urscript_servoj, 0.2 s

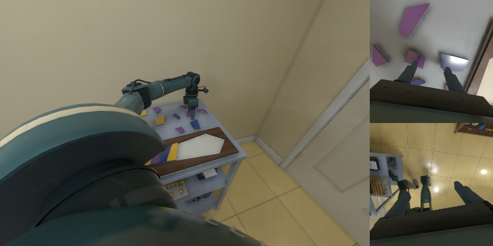R joints -12 125 34 125 -52 85 -133, 319 -267 296, 0 0 -100, 0 -100 0, 110. L joints 65 61 -65 58 79 -86 -33, 502 537 46, 0 0 -100, -47 -88 0, 67. Torso joints 324. Base. Head 52 40. Camera 82 66 502, 48 60 -64, 78 -62 0
servoj([-0.2113, 2.1799, 0.6010, 2.1777, -0.8989, 1.4809, -2.3134]) # right
rq_move(0) # right
servoj([1.1416, 1.0604, -1.1409, 1.0077, 1.3724, -1.5018, -0.5771]) # left
rq_move(101) # left
set_torso([0.324])
set_base([0.000, 0.000, 0.0000])
set_head([0.9006, 0.6988])

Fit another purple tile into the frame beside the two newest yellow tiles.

servoj([-0.2133, 2.1858, 0.6042, 2.1772, -0.8961, 1.4789, -2.3111]) # right
servoj([1.1410, 1.0581, -1.1407, 1.0003, 1.3730, -1.4999, -0.5816]) # left
set_base([0.005, 0.014, 0.0017])
